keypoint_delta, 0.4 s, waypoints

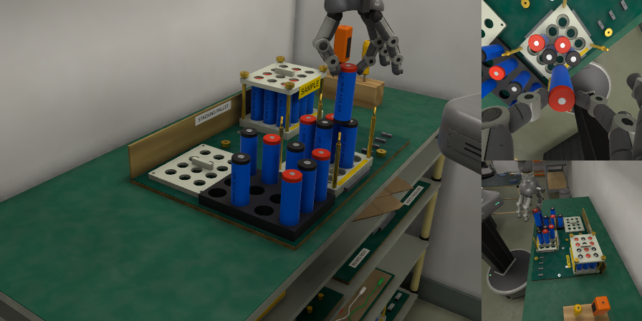R 228 341 1111, 3 100 1, 98 -3 20, 30, tips 0 -28 175, 30 95 176, 0 26 177, -30 95 176. Base. Camera 623, 1 45 89, 100 -2 0

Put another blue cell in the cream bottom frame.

R501584500514500503486501498t500527489i500500500m500459480r500500500 B500500500
